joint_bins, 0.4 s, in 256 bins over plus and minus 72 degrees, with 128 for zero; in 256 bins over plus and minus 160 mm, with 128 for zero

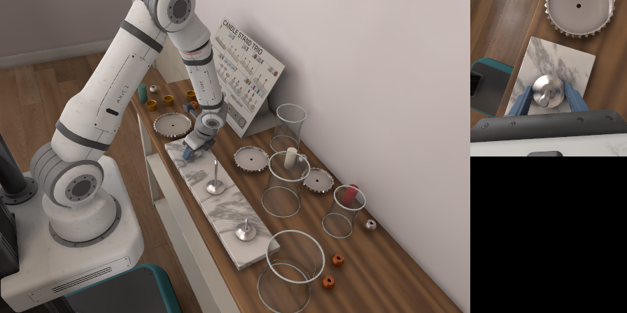R joints -18 38 125 52 30 34, 418 211 42, -17 36 -92, 90 43 0, 57. Torso joints 481. Base. Camera 117 -595 865, 36 62 -70, 89 -45 6

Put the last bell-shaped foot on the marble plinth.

128 128 129 129 127 127 160 128 128 128 128
